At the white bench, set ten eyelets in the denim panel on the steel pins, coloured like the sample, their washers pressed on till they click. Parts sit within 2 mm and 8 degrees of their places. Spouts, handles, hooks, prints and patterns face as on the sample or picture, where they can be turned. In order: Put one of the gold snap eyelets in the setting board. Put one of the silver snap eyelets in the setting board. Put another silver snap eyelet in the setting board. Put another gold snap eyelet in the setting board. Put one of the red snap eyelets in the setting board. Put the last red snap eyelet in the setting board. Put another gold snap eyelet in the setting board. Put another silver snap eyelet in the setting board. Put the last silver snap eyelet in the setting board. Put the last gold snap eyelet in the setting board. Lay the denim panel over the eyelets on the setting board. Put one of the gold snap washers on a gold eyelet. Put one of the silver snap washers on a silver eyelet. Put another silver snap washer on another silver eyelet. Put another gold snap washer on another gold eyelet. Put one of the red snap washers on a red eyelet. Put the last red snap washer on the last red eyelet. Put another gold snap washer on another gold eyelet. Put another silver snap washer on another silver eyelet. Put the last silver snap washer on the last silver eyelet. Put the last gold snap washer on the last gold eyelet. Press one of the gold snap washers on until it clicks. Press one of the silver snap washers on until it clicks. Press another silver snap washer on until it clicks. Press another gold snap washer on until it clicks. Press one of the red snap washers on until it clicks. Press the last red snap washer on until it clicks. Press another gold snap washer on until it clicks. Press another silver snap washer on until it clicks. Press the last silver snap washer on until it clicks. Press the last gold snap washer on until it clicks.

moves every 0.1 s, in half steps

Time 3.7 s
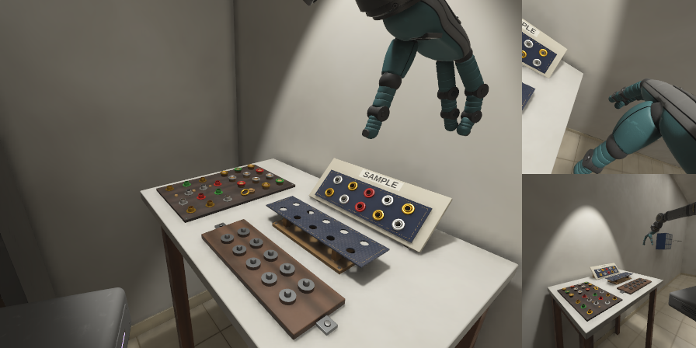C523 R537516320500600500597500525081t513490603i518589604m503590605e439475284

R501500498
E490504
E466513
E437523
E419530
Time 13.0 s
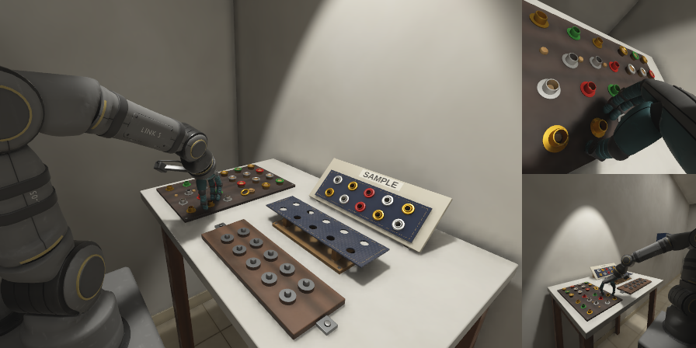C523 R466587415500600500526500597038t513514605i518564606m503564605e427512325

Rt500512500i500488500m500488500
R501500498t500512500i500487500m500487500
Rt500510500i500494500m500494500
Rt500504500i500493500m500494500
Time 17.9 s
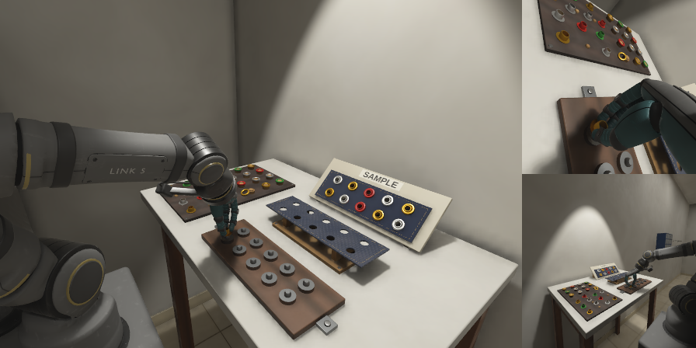C523 R481583376500600500526500597008t513528605i518549605m504547604e420522298

R500520500
R500522500
R500526500
R500532500
R500538500
R500540500
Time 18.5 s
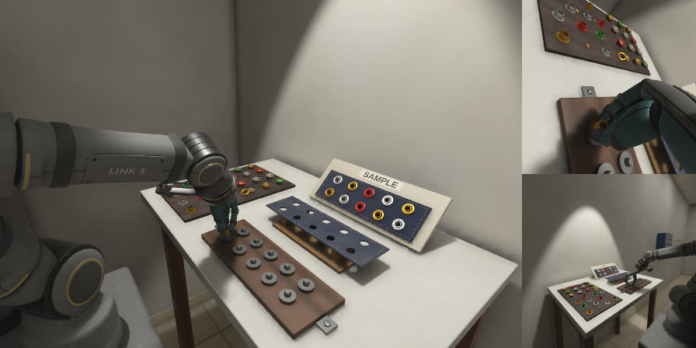C523 R481583376501600500526499597008t513528605i518549605m504547604e420522298

hold
hold
R503502502500500500500
hold
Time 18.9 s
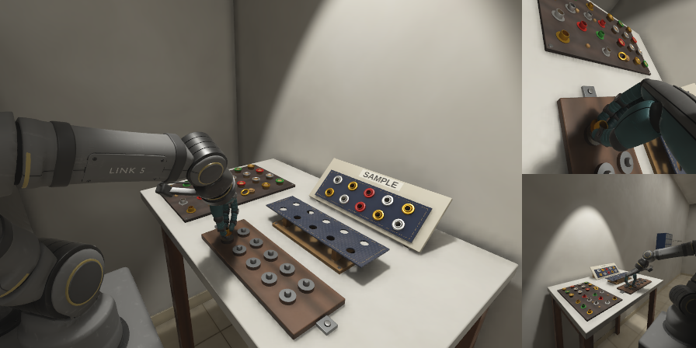C523 R481583376500600500526500597008t513527605i518549605m504547604e421522299

hold
hold
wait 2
R503506500
R501506498
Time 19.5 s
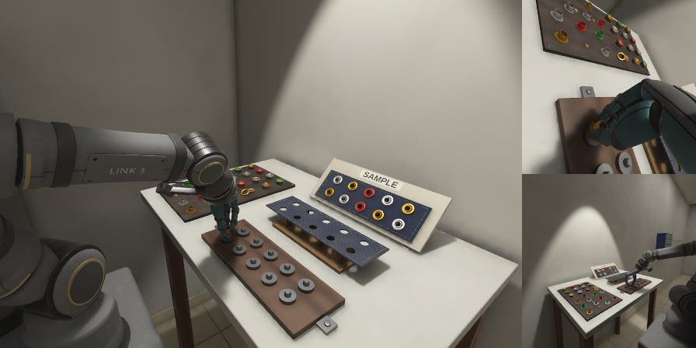C523 R481583376501600500526499597008t513528605i518550605m504547605e420523298

R498506499
R498510499
R498514499
R498520499
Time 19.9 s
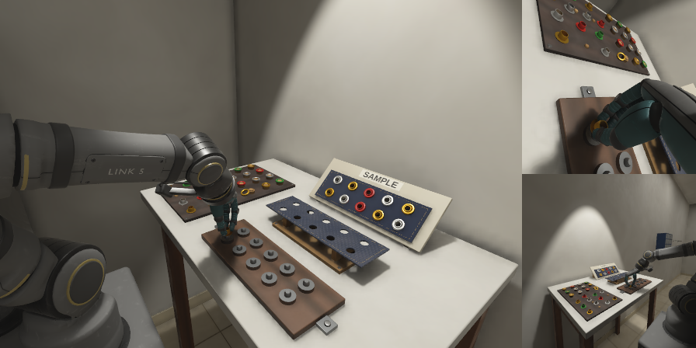C523 R481583376501600501526499596008t513528605i518550606m504547604e420523298

R498524499
R500526500
hold
hold
hold
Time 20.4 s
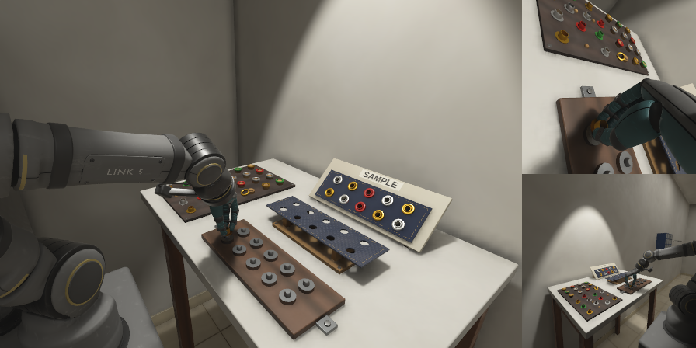C523 R481583376501600501526499596008t513529604i518550606m504548604e420523298

R500510500498498503500
R501498498499496504500
R504494495
R506494492
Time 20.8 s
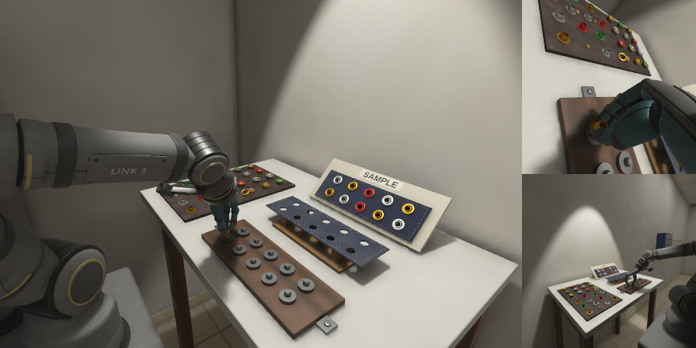C523 R481582376500600500525500597009t513528605i518550606m504548605e420523298

R506494492500498500500
hold
hold
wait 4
R500504500
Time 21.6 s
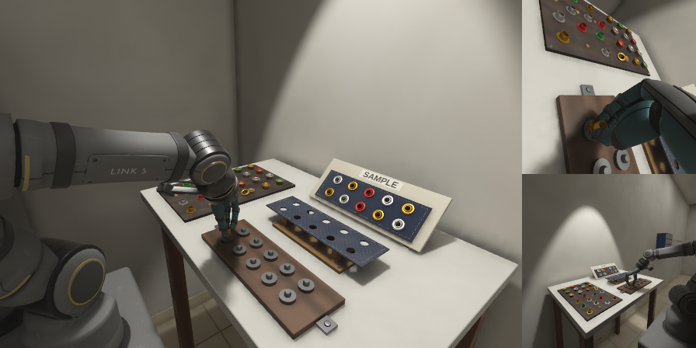C523 R481582375500600500524500597009t513528605i518550606m504548605e420523298

R500508500
R500514500
R502516501
R502512501
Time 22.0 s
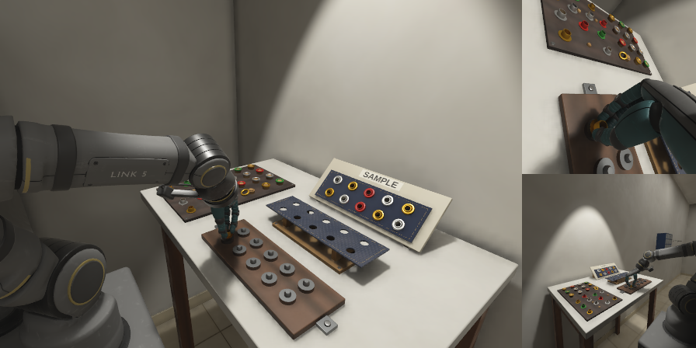C523 R481583375500600500524500597009t513528605i518550606m504548605e420523298

hold
hold
hold
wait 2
R502502501
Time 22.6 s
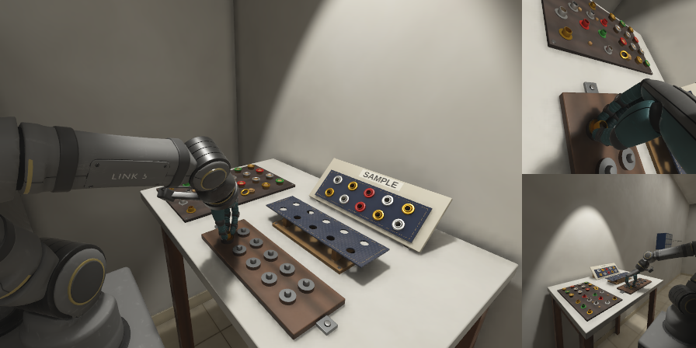C523 R481584375500600500524500597009t513528605i518550606m504548605e421523298

hold
hold
Rt501506498i500496499
Rt500502500i500499500m500499500
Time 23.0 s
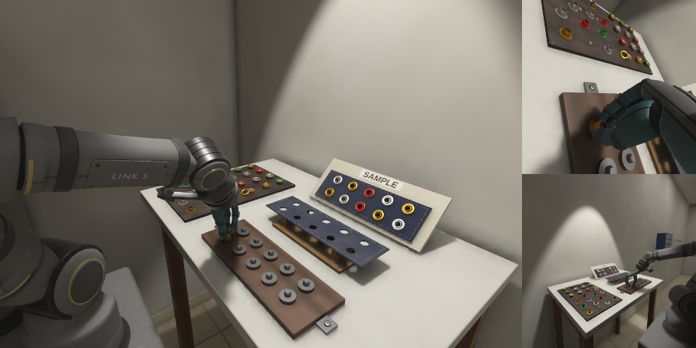C523 R481584375500600500524500597009t513528605i518550606m504548605e421523298

Rt500499500i500501500m500501500
R500502500t500499500i500501500m500502500
Rt500498500i500502500m500503500
Rt500498500i500503500m500503501
Rt500494500i500506500m500507501
Rt500490499i500511499m500515500
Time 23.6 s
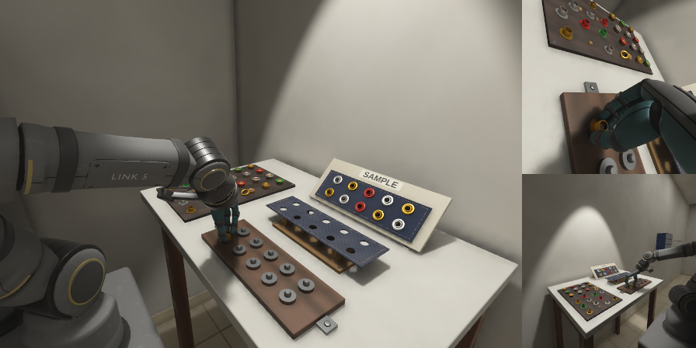C523 R481584375500600500524500597018t513523605i518555606m504552604e421523298

Rt500486500i500514500m500522500
Rt500490500i500510500m500517500
Rt500494500m500506500
Rm500499501
hold
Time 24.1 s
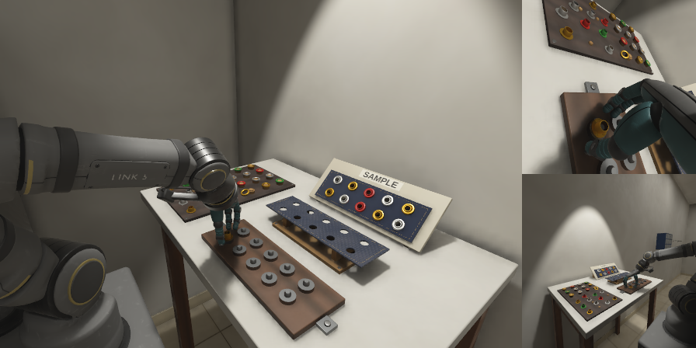C523 R481584375500600500524500597044t512512605i518567606m504569605e421523298

Rm500498500
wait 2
R503498500
R502488501
R502476504
R499462522
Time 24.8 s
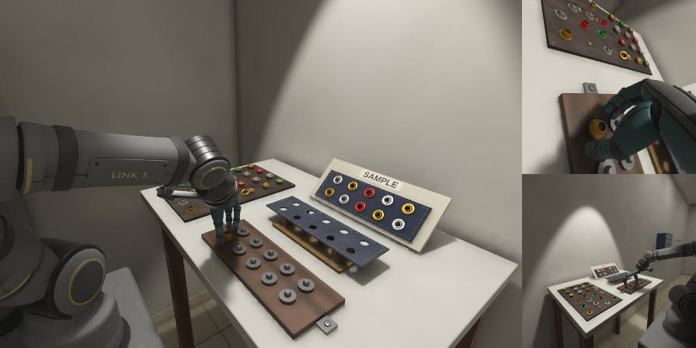C523 R481583375500600500524500597044t512511605i518567606m504567605e420523298

R497454545
R493460579
R490470606
R488484622
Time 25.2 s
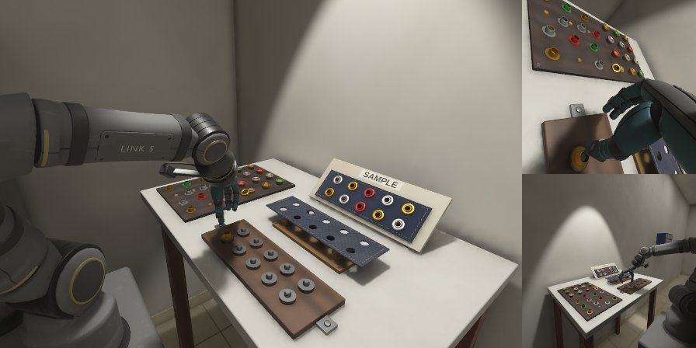C523 R480576385500600500524500597044t512511605i518567606m504567605e423519303

R487492631
R487498634
R487504634
R488512627
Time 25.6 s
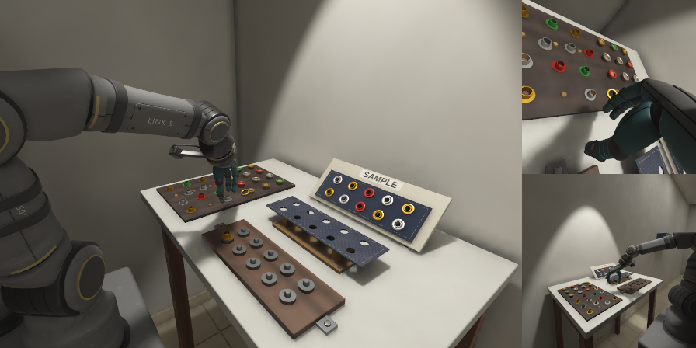C523 R478576406500600499524501597044t512511605i518567606m504567605e428513320

R490520613
R493532581
R497538549
R499530522
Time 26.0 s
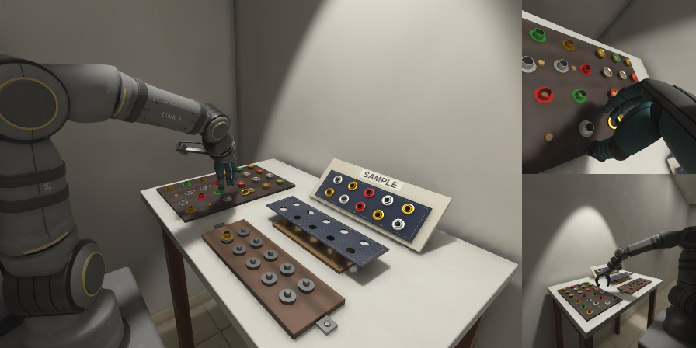C523 R476580422500600500524501597044t512511605i518567606m504567605e429511335

hold
R502506501
hold
hold
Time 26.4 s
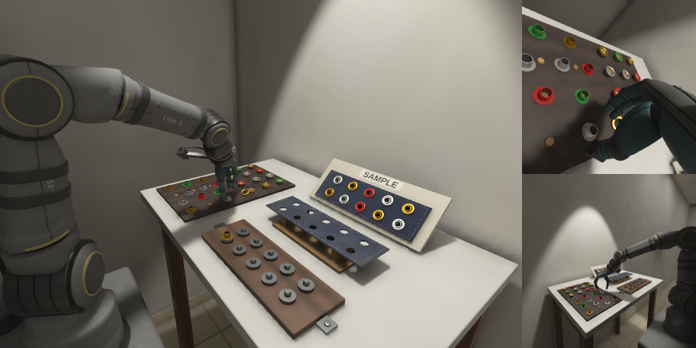C523 R476582422500600500524500597044t512511605i518567606m504567605e429511336

hold
R501512498t500506500i500494500m500495500
R501524498500502500500t500511500i500488500m500489500
R502530497t500512500i500487500m500488500
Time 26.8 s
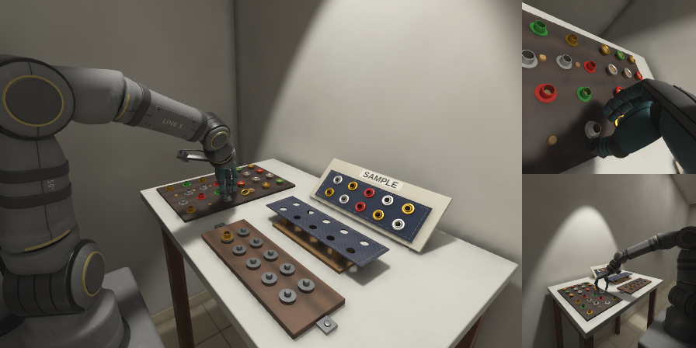C523 R476584422500600500525500597029t512518605i518559606m504560605e429511337

R503526500t500512500i500487500m500488500
R503518500t500511500i500493500
Rt500504500i500494500m500495500
Rt500501499i500497499m500500499
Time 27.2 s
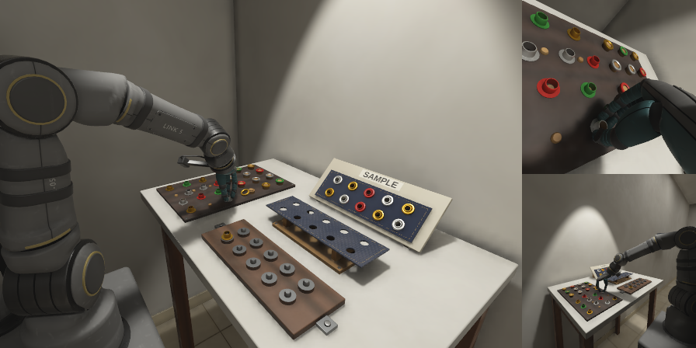C523 R477587422500600500525500597012t512527605i518550606m504551605e429511338

R501502498t501504498i500495498m500499499
Rt501507497i499494497
R501500498t501506498i499495499m500499500
R501492498i499495499m500498500
R501482498t501506499
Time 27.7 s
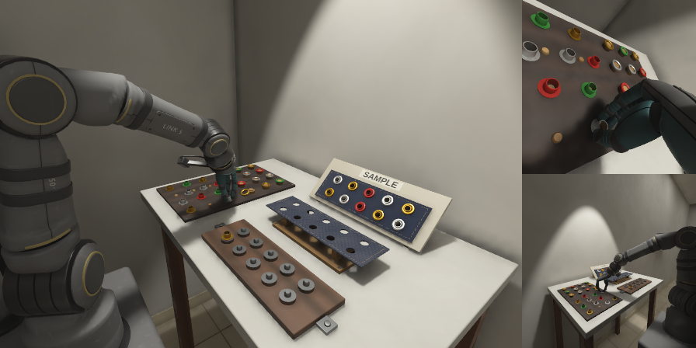C523 R476587422500600500525500597011t513528604i518550606m504551605e429511338

R504464495i500494498
R507448483t500503500i500495499m500500499
R517442453t500502499m500501500
R526446420
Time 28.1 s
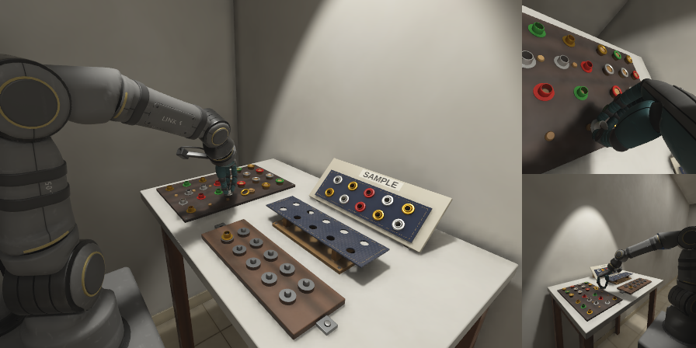C523 R477580420500600500525500597010t512527604i518549606m504550604e429511333

R535460390t501503499i500496498e502512401
R539478373t501504499
R543492366
R543502366t501505499
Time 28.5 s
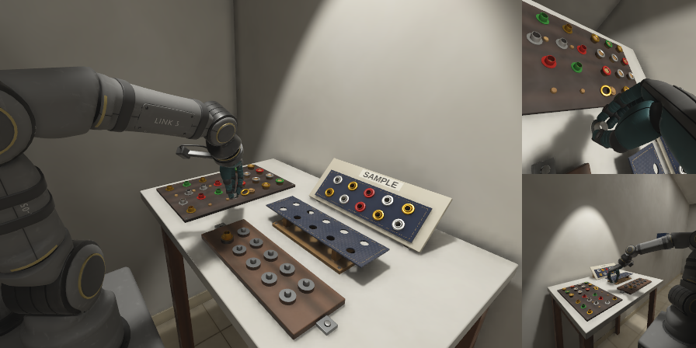C523 R483575401500600501525499597011t512527604i518549605m504551605e429514317

R540510376m500499500
R534518394t501506499i499496499
R524528426i499495499
R513532458
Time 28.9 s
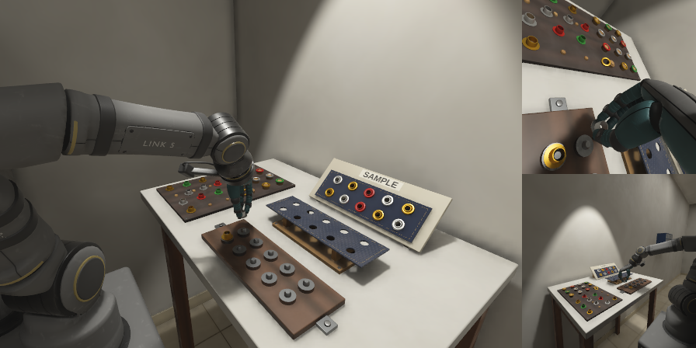C523 R489577383500600501525499597010t512528604i518550606m504550605e426517307

R506526482t501503500i500496499
hold
Rt501503499
hold
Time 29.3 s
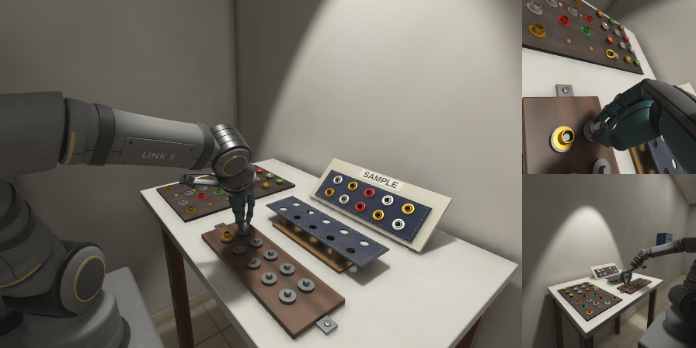C523 R489581381500600500525500597010t512527605i518549606m504550605e426518306

hold
hold
R503504502
R503508502
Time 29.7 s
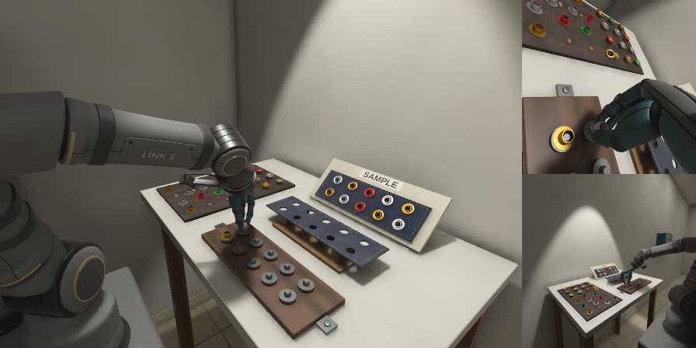C523 R489581381500600500525500597010t512527604i518549606m504550605e426518306

R503510502
R502512501
R503514500
R501516498
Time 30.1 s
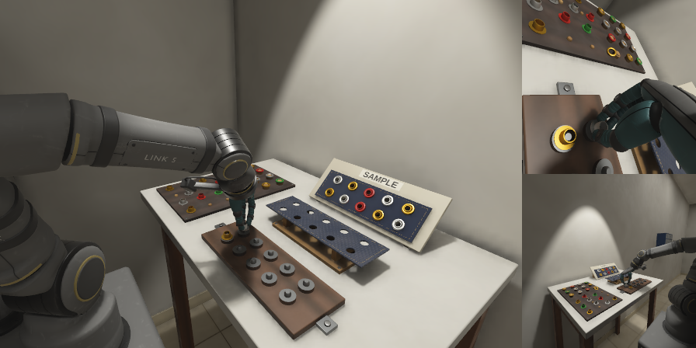C523 R489583381500600500525500597010t512527604i518549606m504550605e427518307

R500512500
hold
R502502501
hold
hold
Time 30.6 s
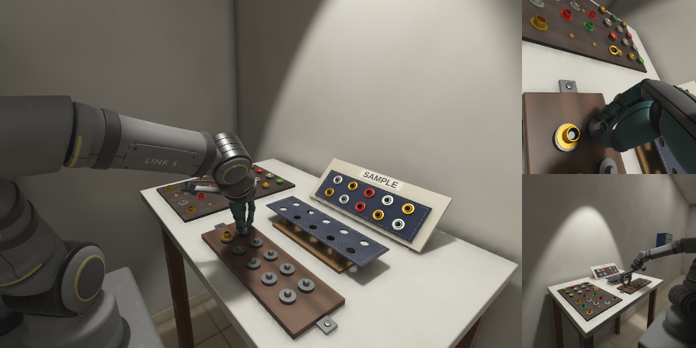C523 R489584381500600500525500597010t512527604i518549606m504550605e427518307

Rt502505499
Rt501502499i500498499
Rt499500500i500501500
Rt500499500m500501500
Rt500498500i500502500m500502500
Rt500498500i500502500m500503500
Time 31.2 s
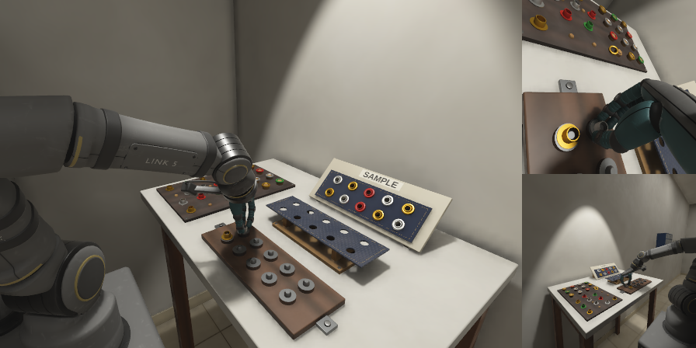C523 R489584381500600500525500597013t512525604i518550606m504550604e427518307

Rt500497500i500503500m500504500
Rt500492500i500511500m500511501
Rt500487500i500515500m500515501
Ri500513500
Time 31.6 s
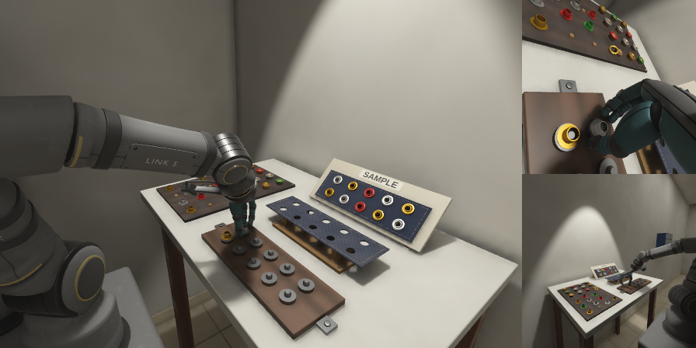C523 R489584381500600500525500597035t512516605i518562606m504563605e427518307

Rt501493500
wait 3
Ri499500500
hold
hold
R500494500
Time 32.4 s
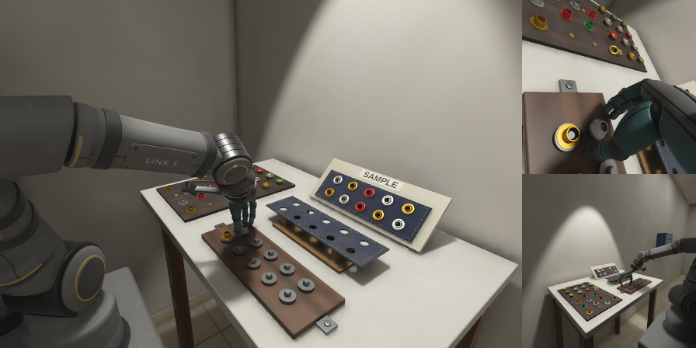C523 R489584381500600500525500597044t513511605i517567606m504567605e427518307

R500480500
R489464512
R469452529
R443454552
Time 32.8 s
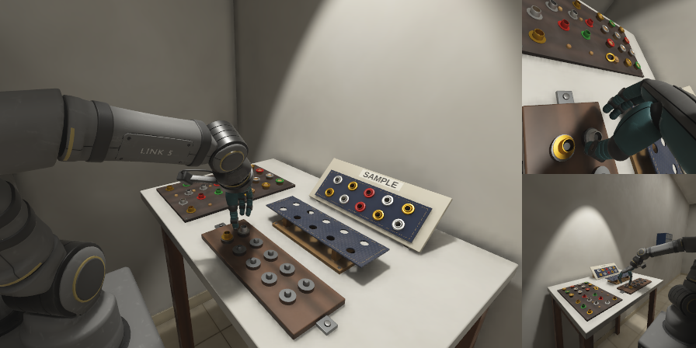C523 R487579383500600500525500597044t513511605i517567606m504567605e426518307

R417466574
R400480588500498500500
R392492595
R389498595
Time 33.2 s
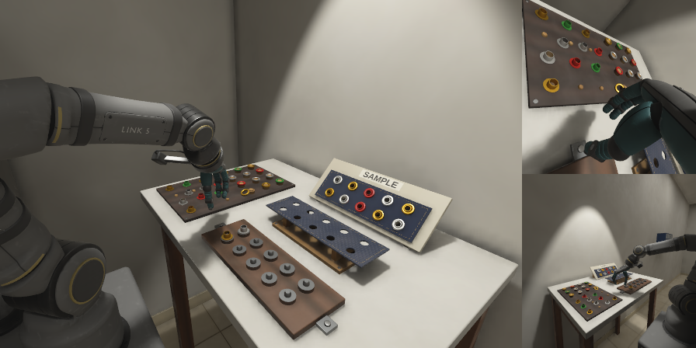C523 R471575397501600500525500597044t513511605i517567606m504567605e422517308

R389502595
R391508594
R396514590
R413524576
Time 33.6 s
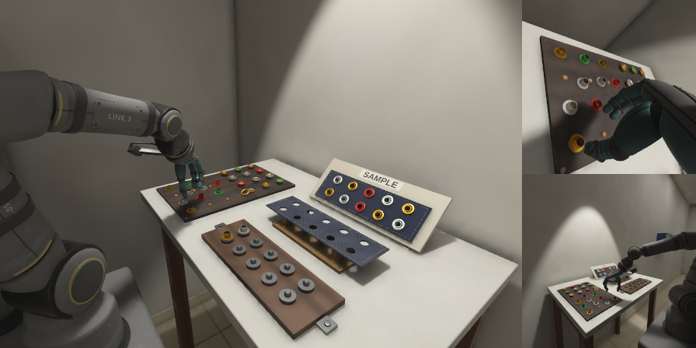C523 R454577412501600499525500597044t513511605i517567606m504567605e420514314

R440536553
R466538530
hold
hold
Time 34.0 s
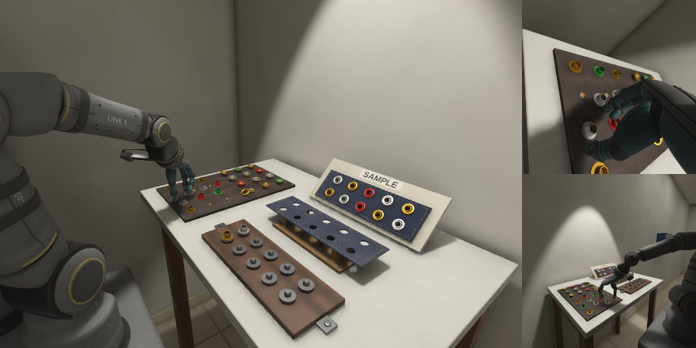C523 R447582417500600500524500597044t513511605i517567606m504567605e420513320

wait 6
R503498500
hold
hold
R504512501t500506500i500494500m500494500
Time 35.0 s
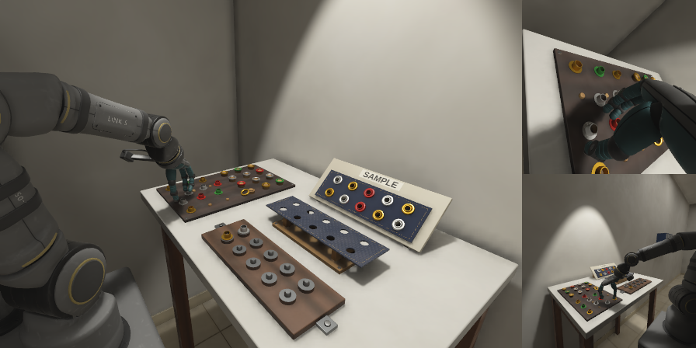C523 R448582417500600500524500597043t513511605i517567606m504567605e421513320

R504526501t500512500i500488500m500489500
R504532501499500502500t500512500i500487500m500488500
R504528501t500511500i500487500m500487500
R503516500t500510500i500493500m500494500
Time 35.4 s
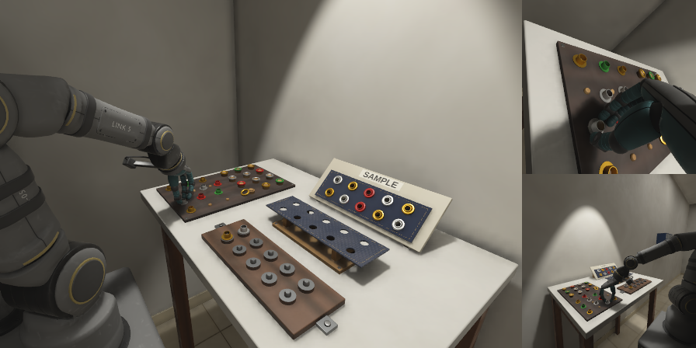C523 R448586418500600500524500597016t513524605i517552606m504553606e421512322

Rt500503500i500495500m500494500
Rt500502499i500497499
Rt500503498i500494498m500498499
Rt501507498i500493498
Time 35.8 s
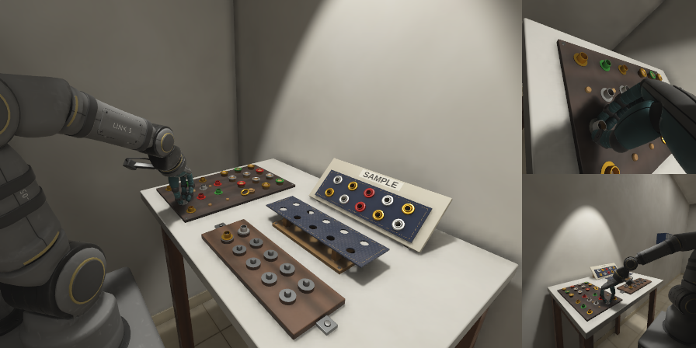C523 R448587418500600500524500597011t513527604i518550606m503550606e421512322

Rm500498498
R501494498
R501484498
R505466496
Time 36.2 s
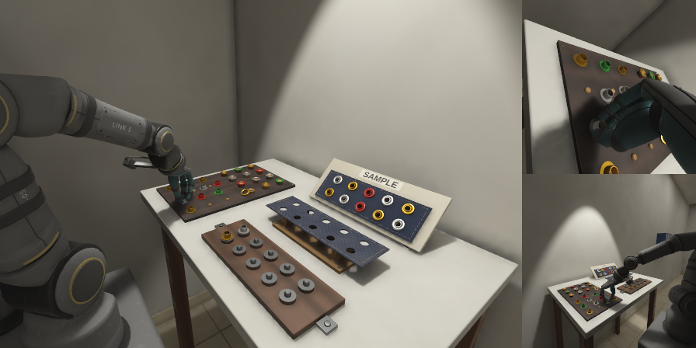C523 R448586417500600499524501597009t513528604i518550606m503548604e421512322

R512448487t500503499i499494498e501506471
R532442462t501502499i499495498m500501500
R552444434
R573460409i500496499m500501501
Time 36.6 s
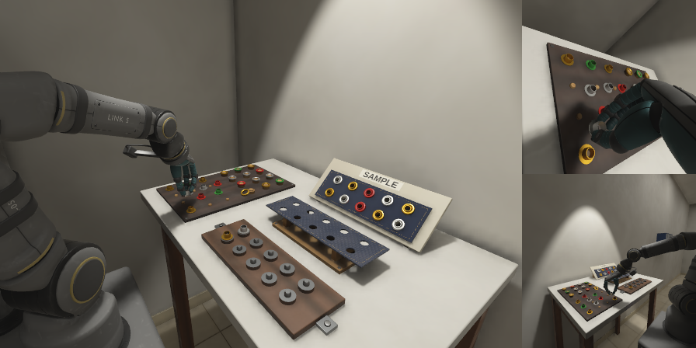C523 R453577411500600500524500597011t513526604i517549606m503549604e421514315

R582476396t501504499i500497499
R587490390
R588496388
R589500387t501505499i500496498m500499499
